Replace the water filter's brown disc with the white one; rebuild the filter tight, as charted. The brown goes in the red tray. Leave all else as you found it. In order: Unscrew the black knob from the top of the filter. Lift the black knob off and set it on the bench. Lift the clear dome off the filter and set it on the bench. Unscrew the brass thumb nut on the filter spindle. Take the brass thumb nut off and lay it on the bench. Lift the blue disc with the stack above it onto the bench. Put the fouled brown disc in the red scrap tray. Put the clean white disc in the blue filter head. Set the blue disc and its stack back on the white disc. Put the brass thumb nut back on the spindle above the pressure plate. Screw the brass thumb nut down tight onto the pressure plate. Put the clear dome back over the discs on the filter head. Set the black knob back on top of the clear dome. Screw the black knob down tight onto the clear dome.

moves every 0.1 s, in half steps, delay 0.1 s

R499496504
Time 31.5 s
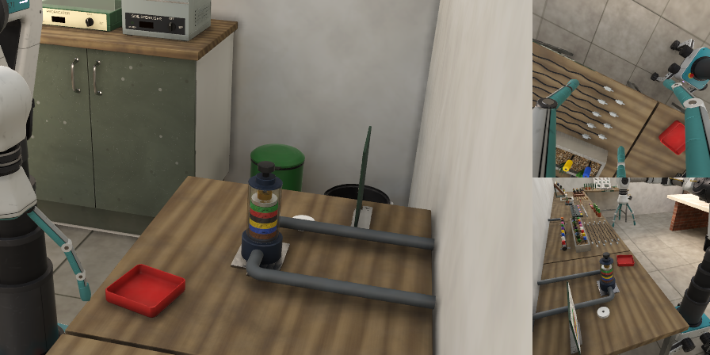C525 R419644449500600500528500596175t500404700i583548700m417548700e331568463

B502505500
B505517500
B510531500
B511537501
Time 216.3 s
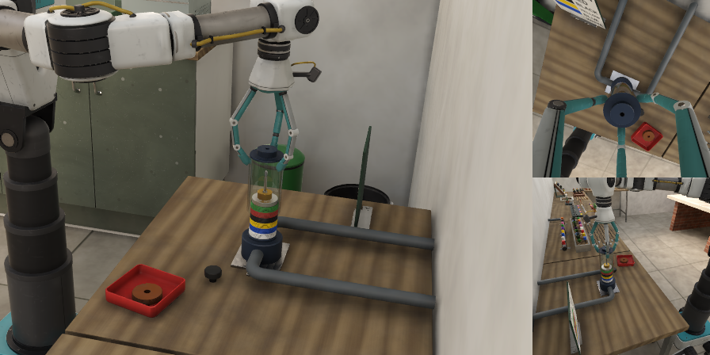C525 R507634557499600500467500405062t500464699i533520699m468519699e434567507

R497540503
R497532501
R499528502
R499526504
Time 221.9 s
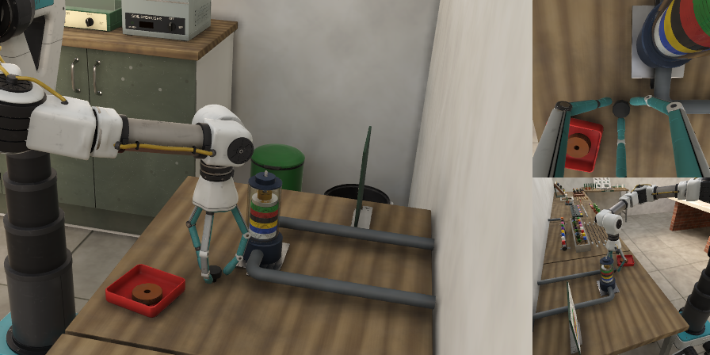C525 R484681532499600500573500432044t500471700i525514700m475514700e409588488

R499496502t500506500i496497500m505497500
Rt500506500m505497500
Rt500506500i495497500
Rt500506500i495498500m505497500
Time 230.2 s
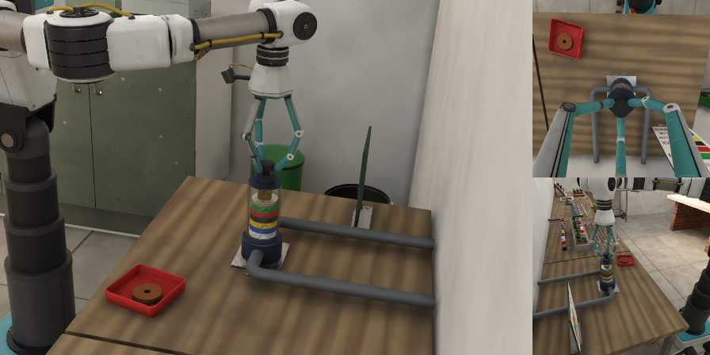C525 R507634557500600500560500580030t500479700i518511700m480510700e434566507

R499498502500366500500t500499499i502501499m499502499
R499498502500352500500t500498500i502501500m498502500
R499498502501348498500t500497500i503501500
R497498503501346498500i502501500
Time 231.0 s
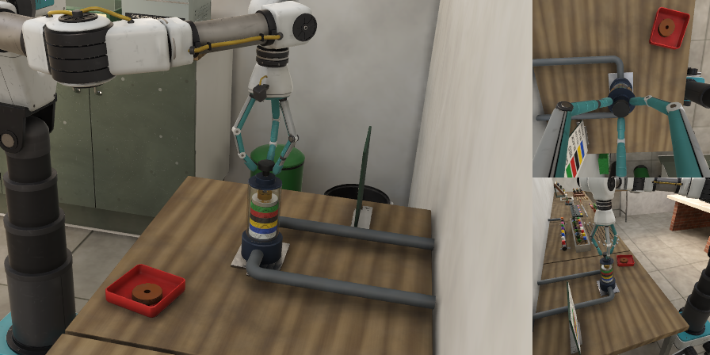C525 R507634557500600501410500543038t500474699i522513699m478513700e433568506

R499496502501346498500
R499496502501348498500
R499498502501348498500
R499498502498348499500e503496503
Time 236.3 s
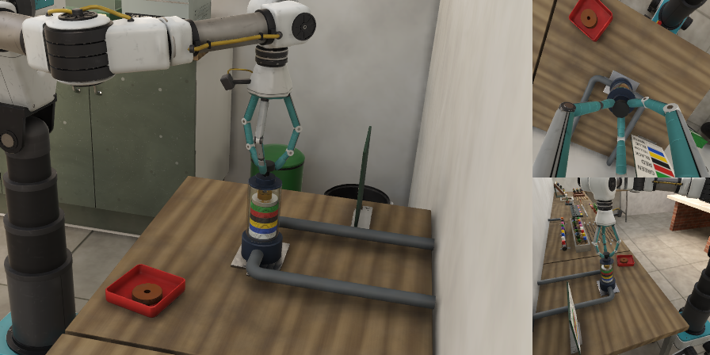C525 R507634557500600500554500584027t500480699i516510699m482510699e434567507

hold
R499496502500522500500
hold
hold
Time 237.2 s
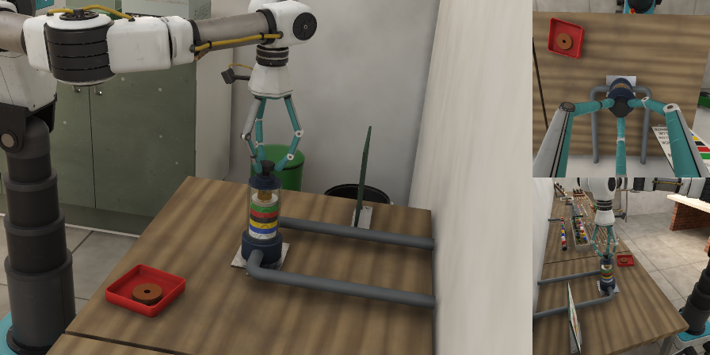C525 R507634557500600500560500580031t500478699i518512699m480511700e434567507

R499498502500366500500t500499500i501500500m499501500
R499498504500352500500t500497500i502500500m498502500
R499498504500348500500i502500500m497502500e500498500
R499498502500346500500i502500499
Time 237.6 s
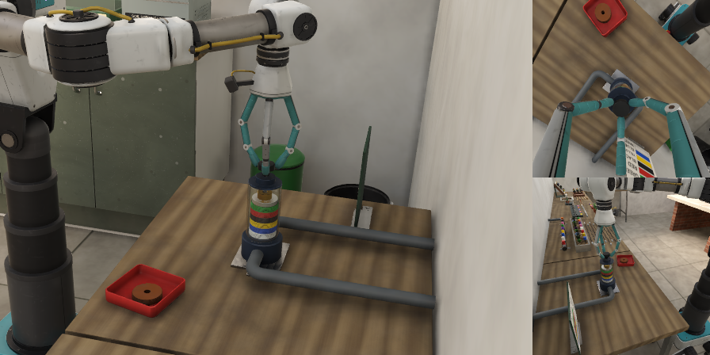C525 R507634557500600500475500597036t500475699i520513699m478512700e434568506

R499498502501346498500i502501500
R497498503501346498500
R497498503501346498500t500499500i502500500
R497496503498346499500i501500500
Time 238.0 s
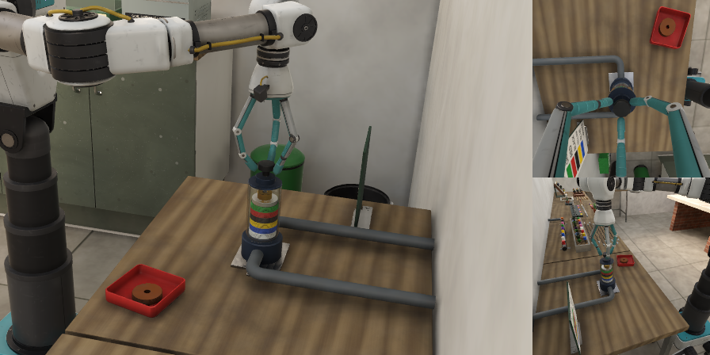C525 R507634557500600501415500553038t500475699i522513699m477513700e433568506

R499496504498346499500i501500500
R499498504498348499500
R499498502500348500500
R499498502500346500500
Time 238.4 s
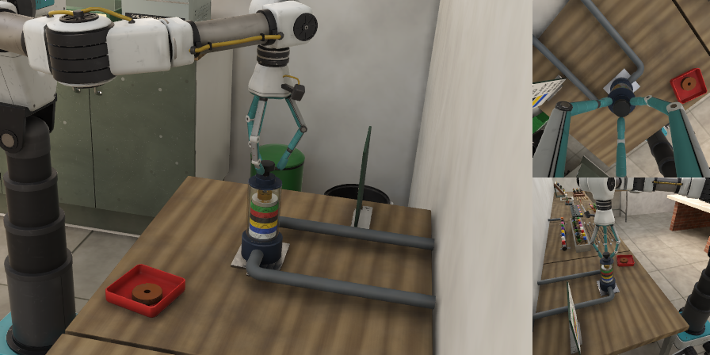C525 R507634557500600501409500459039t500474699i522513699m477513700e434568507

R499498502500346500500
R499498504500346500500
R497498503500346500500
R497498503500346500500
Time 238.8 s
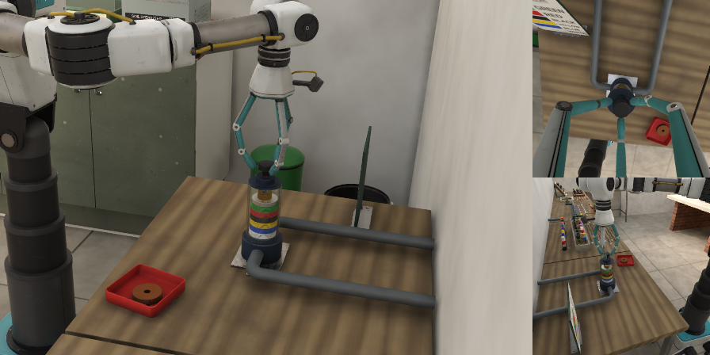C525 R507634557499600500473500404039t500474699i522513699m477513700e434568507

R497498501500346500500
R499496502500346500500e500498500
R499496504500346500500
R499496504500348500500
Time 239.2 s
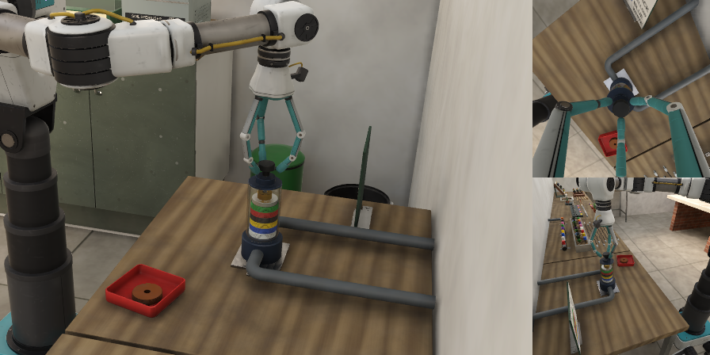C525 R507634557499600500556500417039t500474699i522513699m477513700e434568507

R499498504500348500500
R499498502500346500500
R497498503500346500500
R497498503500354500500
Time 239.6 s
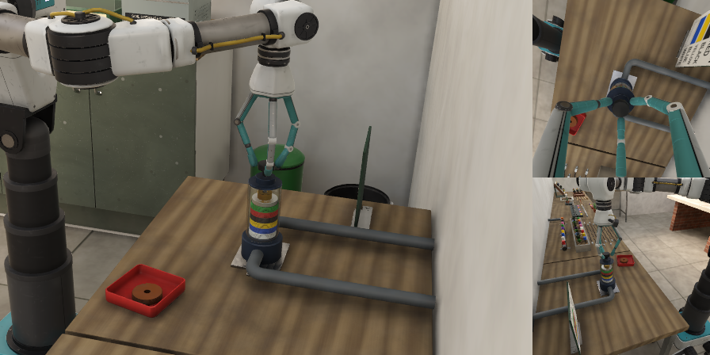C525 R507634557500600499599500489039t500474699i522513699m477513700e434568507

R497498503500396500500
R499498502500442500500
hold
hold
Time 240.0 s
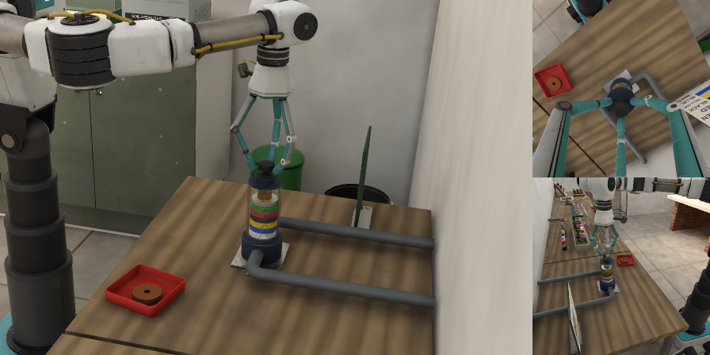C525 R507634556500600500597500524039t500474699i522513699m477513700e434569507

hold
hold
R497496503500502500500t500504500i496498500m505497499
R497496503500504500500
R497498503500506500500t500504500
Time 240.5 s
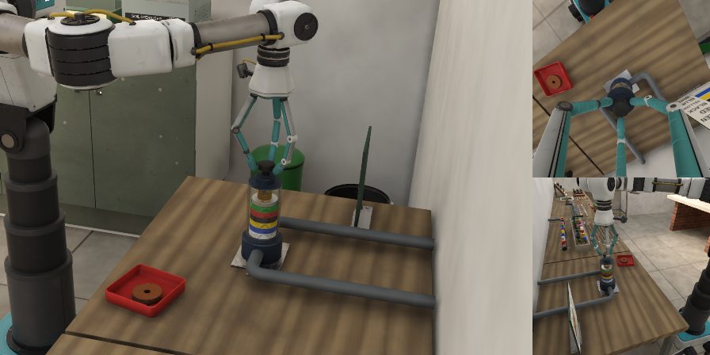C525 R507634557500600500597500524033t500477699i520512699m480511699e434569507

R497498503500514500500t500504500i497498500m504498500
R499498504500554500500t500504500i496498500m500501500
R499498504500598500500t500502499i497498499m503498499e498492499
R499498504500632500500t500507497i489494496m510492496
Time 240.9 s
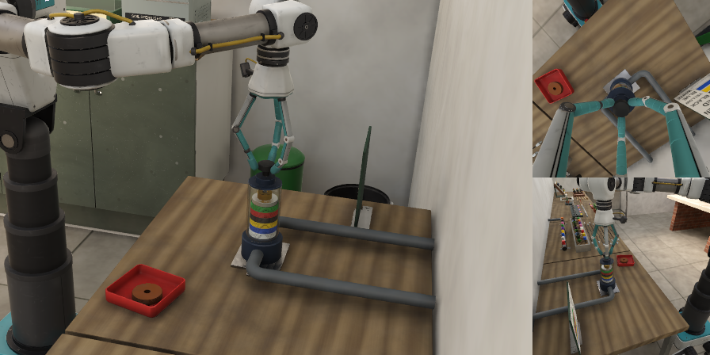C525 R507634557500600500599500490030t500479699i519510699m481512699e434568507

R499498502498648499500t500511496i485493494m515489494
R499498502498652499500i486494495
R499498502500654500500m514490495
R497498501500654500500i486495496
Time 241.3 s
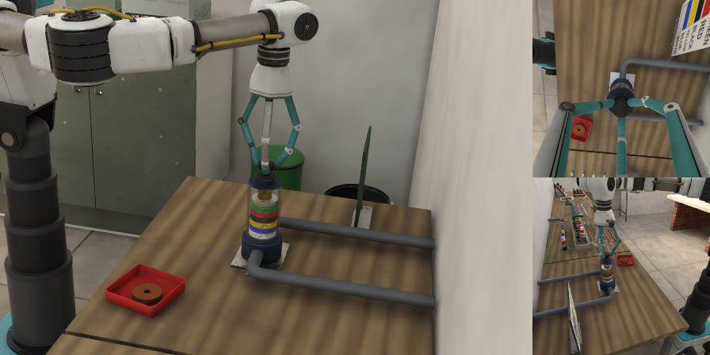C525 R507634557499600500558500418028t500480698i518509699m482511699e434567507

R497498503500654500500
R497498503500654500500m513489496
R497498503500654500500
R497498503500654500500
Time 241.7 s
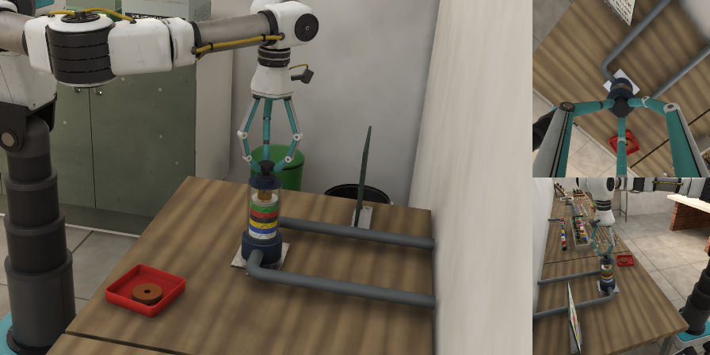C525 R507634557499600500485500401028t500480698i518510699m482511699e434568507

R497498503500654500500t500511497i483494495m515488494
R497498503500654500500t500513497i481493494m517486493
R497498503500654500500t500514496i479492493m519485492
R499498504500654500500
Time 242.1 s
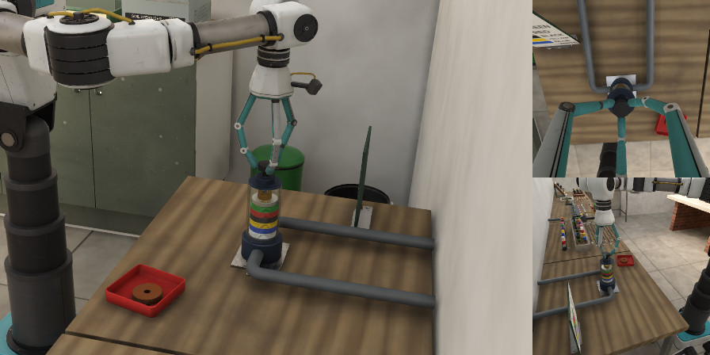C525 R507634556500600501410500457027t500480699i517510699m482510699e433568506

R499498504500652500500e497496497
R498498506500652500500
R498498506500654500500
R498498506500654500500
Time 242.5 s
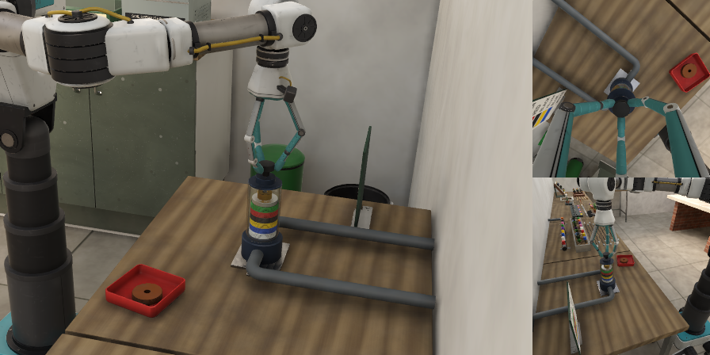C525 R507634556501600501405500531027t500480698i517510699m482510699e433567506

R499498504500654500500
R499498504500654500500
R499498504500654500500
R501498504500654500500
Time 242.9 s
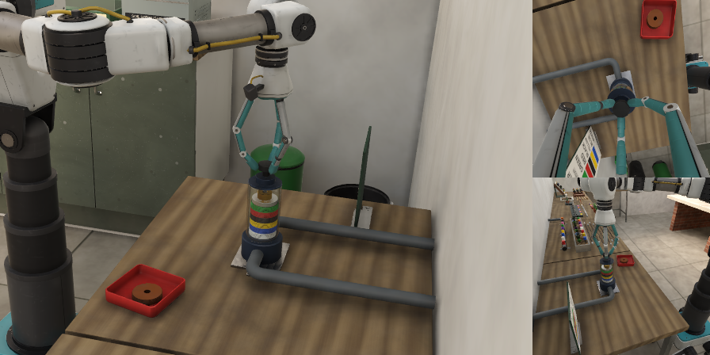C525 R507634556501600500473500596027t500480698i517510699m482510699e433567506

R501498504500654500500
R501498504500654500500e503496503
R501498504500646500500i479493493
R499498502500606500500
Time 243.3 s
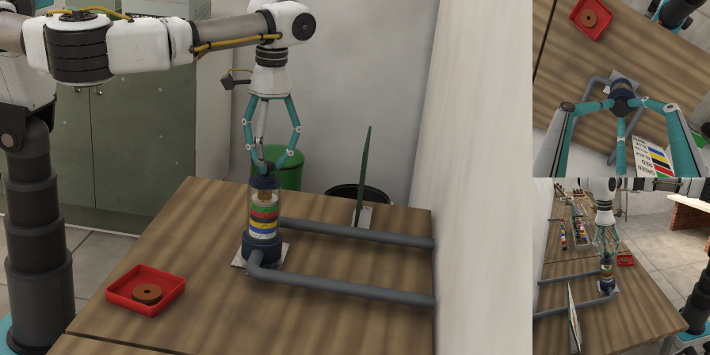C525 R507634557501600499554500584027t500480699i517510699m482510699e434567507

R499498502
R499498502500522500500
hold
hold
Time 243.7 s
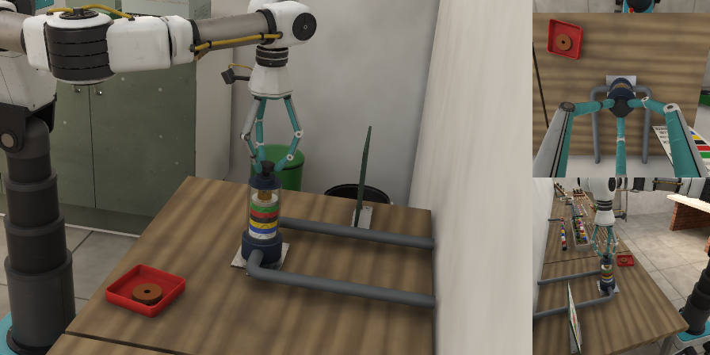C525 R507634557500600500567500574027t500480698i517510699m482510699e434567507

hold
R499498502500496500500t500507498i490496497m510493496
R499498502500484500500t500501500i500500501m500500501
R499498502500444500500t500499500i501501500m499500500
R499498502500400500500t500498500i501501500m499501500
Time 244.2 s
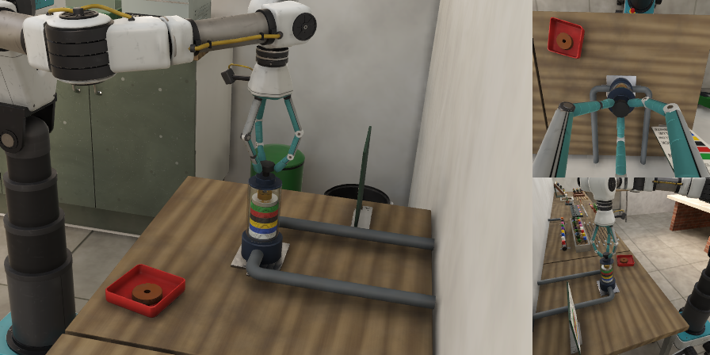C525 R507634557500600500560500580030t500478699i518511700m480510700e434567507

R499498502500366500500i502501499m499501499
R499498502500352500500t500498500m498502500
R499498502500348500500t500498500i502500500
R499498502500346500500t500499500
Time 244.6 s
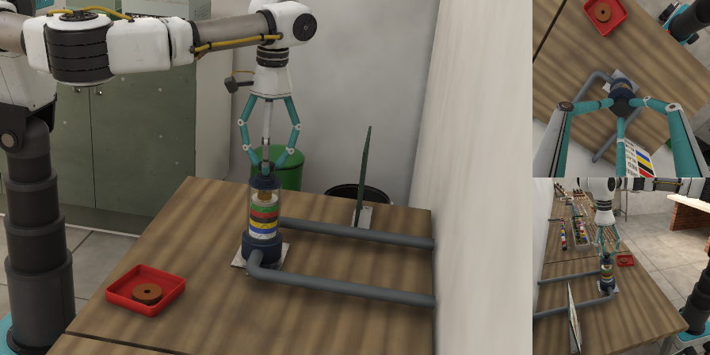C525 R507634556500600500475500597035t500475699i520512699m478512699e433567506

R499498504500346500500t500499500i502501500m499501500
R499496504501346498500i502501500
R497496503501346498500t500499500m499501500
R497498501501346498500e497496497
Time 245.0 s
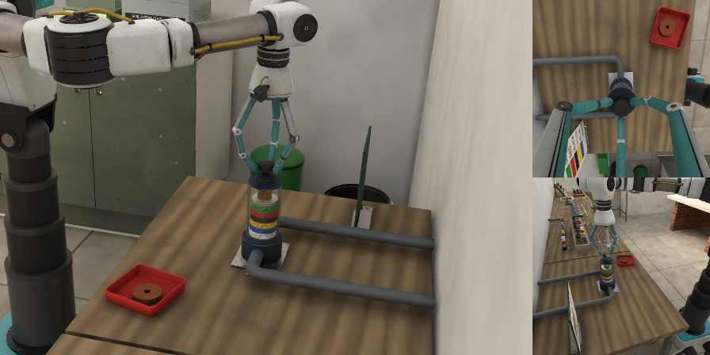C525 R507634557500600501415500553038t500475699i522513699m477512699e433568506

R497498501498348499500
R499498502498348499500t500499501
R499498504500346500500i501500501
R499498504500346500500
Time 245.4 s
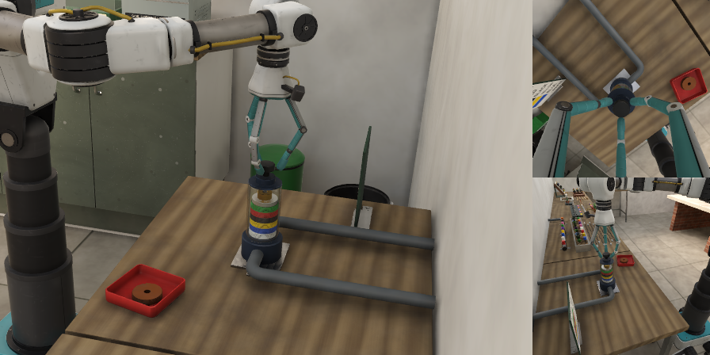C525 R507634557500600500405500469039t500474700i522513699m477513699e434567507

R499498504500346500500
R499496504500346500500
R499498504500346500500
R499498502500346500500
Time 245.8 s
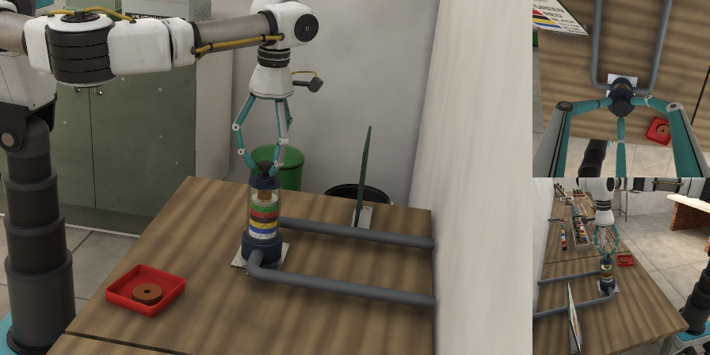C525 R507634557499600500473500404040t500473700i523513700m477513699e434568507

R499498502500346500500
R497496503500346500500
R497496503500348500500
R497498503500348500500
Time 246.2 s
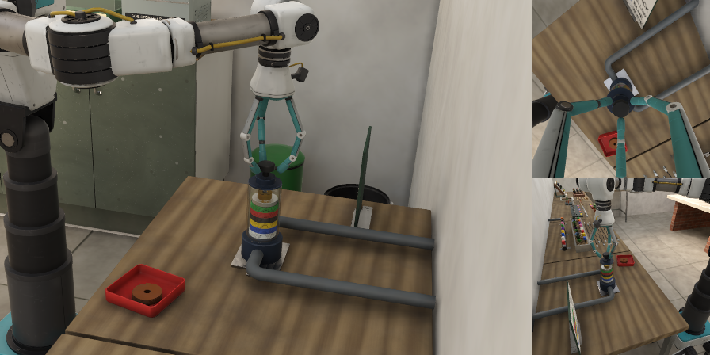C525 R507634557499600500547500412040t500473700i523513700m477513699e434568507

R499498502500348500500
R499498504500346500500
R499498504500346500500
R497498503500354500500
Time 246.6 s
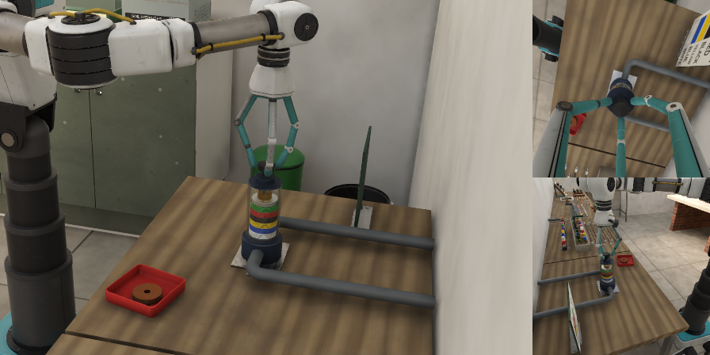C525 R507634557500600499598500478040t500473700i523513700m477513699e434568507

R497498501500394500500
hold
R499496504500478500500
R499496504
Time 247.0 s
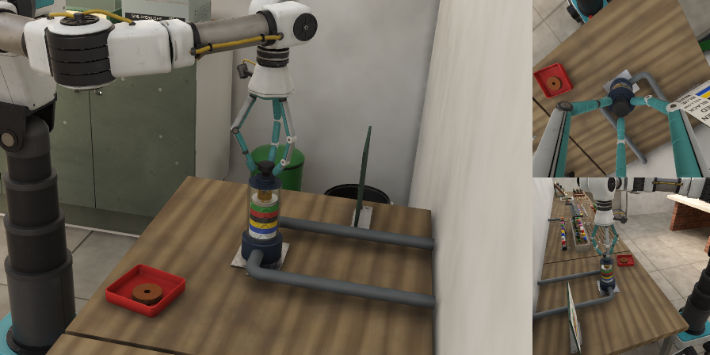C525 R507634557500600500597500525040t500473700i523513700m477513699e434569507

hold
hold
R499498502500502500500t500506500i495497500m504498500
R499498504500504500500
R499498504500506500500t500506500i495497500m504498500
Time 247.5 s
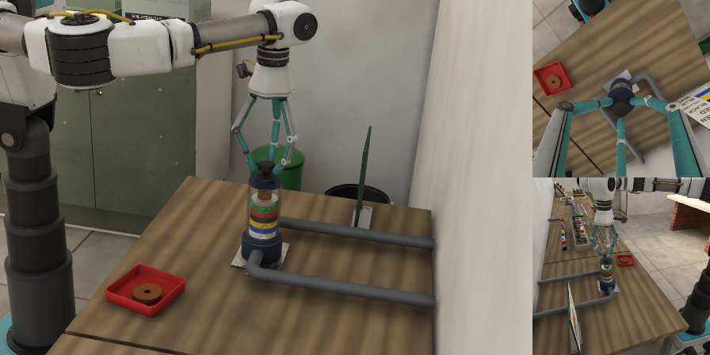C525 R507634557500600500597500524032t500478700i519511700m480511699e434569507

R499498504500516500500t500501499i495497499m504498500
R499498502500554500500i499499499m504498500
R499498502500598500500t500505498i495497498m504498498
R497498501500632500500t500512497i487494496m511493496e502496501
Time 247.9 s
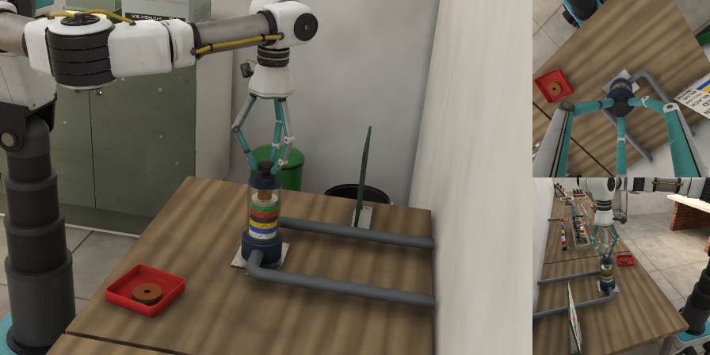C525 R507634557500600500600500490030t500478699i519510699m482512699e434569507

R497498503500648500500t500515496i483492495m513490495
R499498504500652500500
R499498502500654500500m512489495
R499498502500654500500t500512497
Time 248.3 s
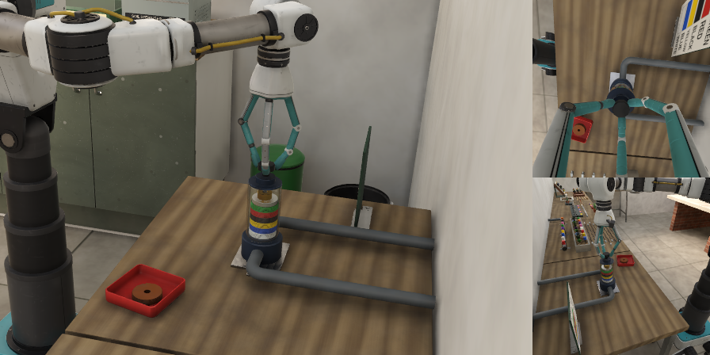C525 R507634557499600500558500418028t500480699i517510699m482511699e434568507

R497498501500654500500m513489495
R497498503500654500500
R497498503499654502500
R497498503499654502500
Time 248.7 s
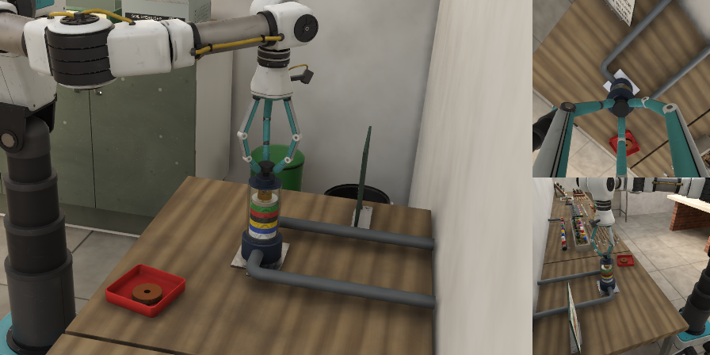C525 R507634557500600501485501401028t500480699i517510699m482511699e434568507

R499498504499654502500t500513496i484490494m514488494
R499498504498654499500t500515495i482489493m516486493e500494500
R497498503498654499500t500516495i480488492m518485492
R499498504498654499500t500517495i479488492m519484492
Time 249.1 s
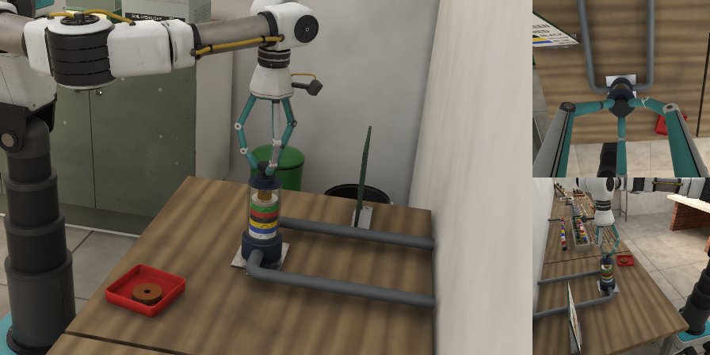C525 R507634556500600500415500448027t500480699i517510699m482511699e434568507

R499498504500654500500t500512497i485491495m512488495
R499498504500654500500
R499498504500652500500
R499498504500652500500t500514496i483490494m514487494
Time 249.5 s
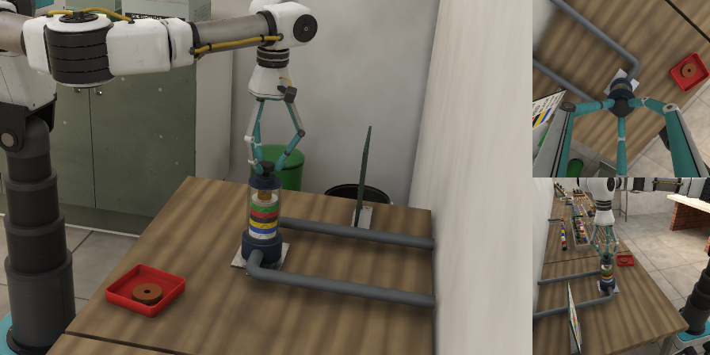C525 R507634556500600500405500531028t500480699i517510699m482511699e433568506

R499498504500654500500t500515495i481489492m516485493
R499498504500654500500t500517495i479488492m518484492
R499498504500654500500
R501498504500654500500e500494500
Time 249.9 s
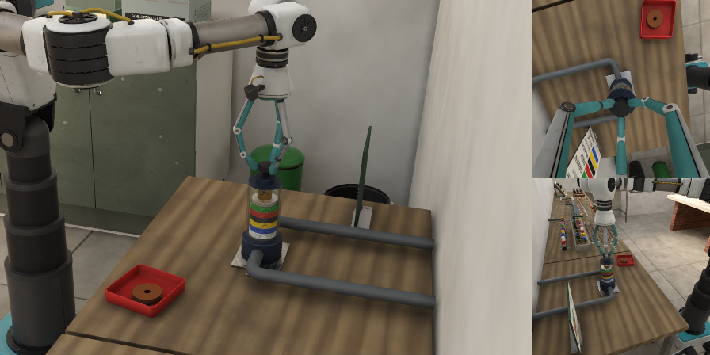C525 R507634557500600500462500593027t500480699i517510699m482510699e433568506

R501498504500654500500
R501498504500654500500
R499498502500646500500
R499498502500606500500
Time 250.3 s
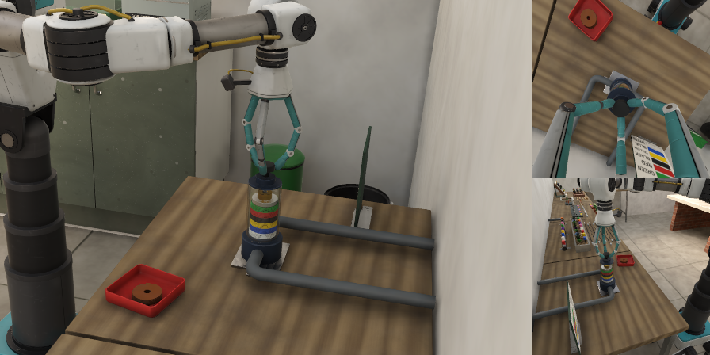C525 R507634557500600500546500589027t500480699i517510699m482510699e434567507

hold
R499498502500522500500
hold
Rt500515496i482489493m516485493
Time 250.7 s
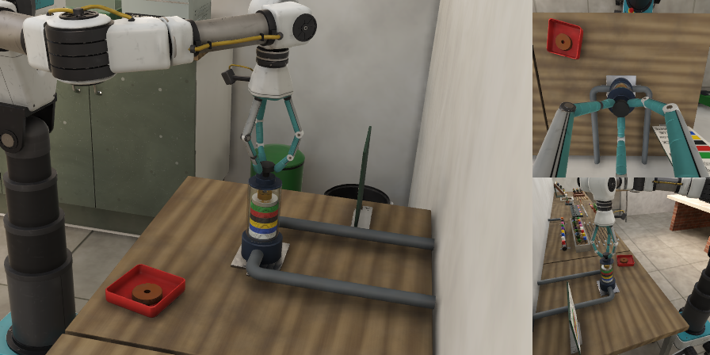C525 R507634557500600500567500574027t500480699i517510699m482510699e434567507

Rt500517495i480487492m518484492
R499498502498498499500t500509498i490494497m509492497
R499498502498494499500t500501500i500501500m500501500
R499498502500466500500t500499500i501501500m499501500
R499498502500422500500t500499500i501501500m499501500
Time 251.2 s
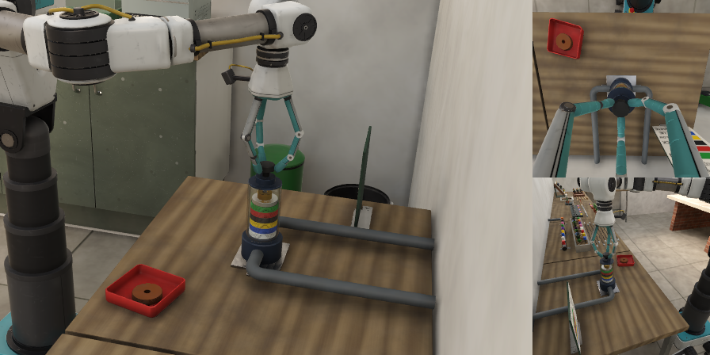C525 R507634557500600500560500580031t500478700i518512700m481511699e434567507

R499498502500382500500t500498500i501500500m498501500
R499498502500360500500t500498500i502500500m498501500
R497498503500352500500t500497500i503500500m498501500
R497498501500350500500
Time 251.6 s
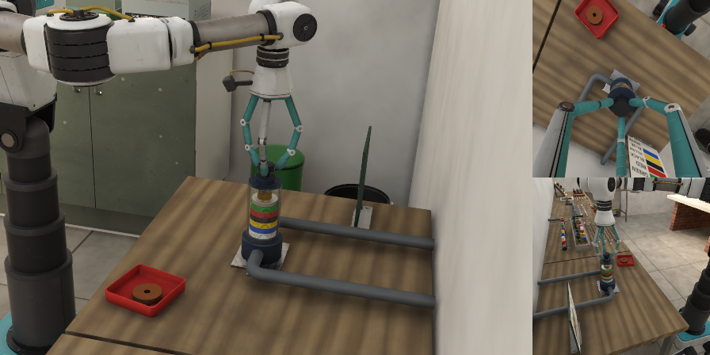C525 R507634557500600500487500599036t500475700i521512700m479512699e434567506

R497498501500348500500i502501500
R499496504500348500500m499501500
R499496504500348500500i501501500
R499498504501350498500
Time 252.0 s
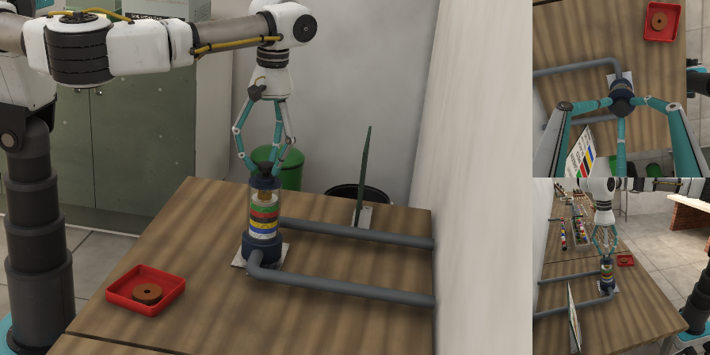C525 R507634557500600501423500564038t500474700i522513700m478513699e434568506

R499498502501350498500m499500500
R499498502501350498500
R499498502500348500500e498496499
R499498504498348499500
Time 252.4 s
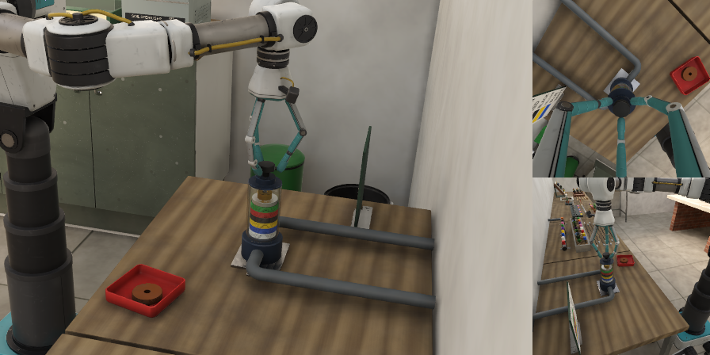C525 R507635557500600501401500484039t500474700i523513700m477513699e433568506

R499496504498348499500
R499496504500348500500
R499498504500348500500
R499498502500350500500
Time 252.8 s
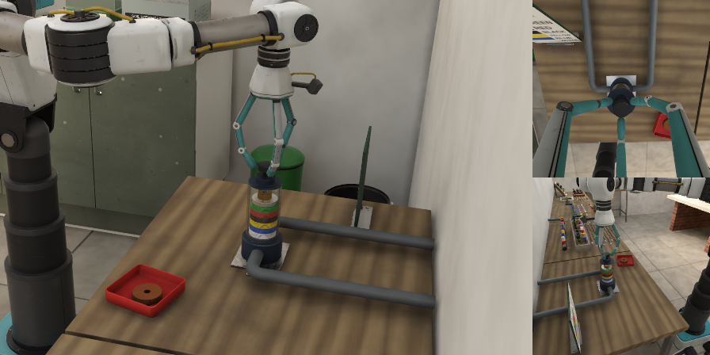C525 R507634557499600500448500414039t500474700i523513700m477513699e434568507

R497498503500350500500
R497498503500348500500
R497498503500348500500
R499498504500348500500
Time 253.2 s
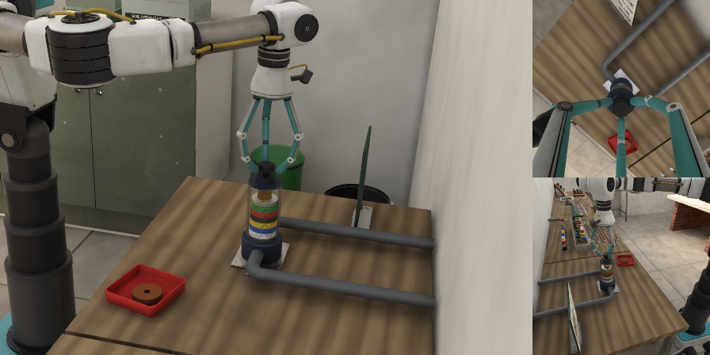C525 R507635557499600500541500409039t500474700i523513700m477513699e434568507

R499498502500350500500
R499498504500348500500
R497498503500374500500
R497496503500420500500
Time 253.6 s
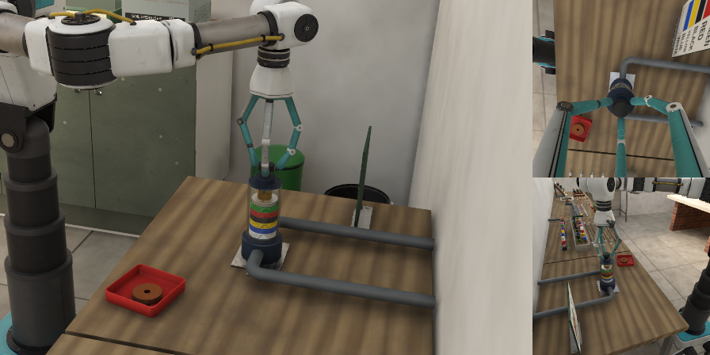C525 R507635557500600500594500465039t500474700i523513700m477513699e434569507

hold
R499496502
hold
hold
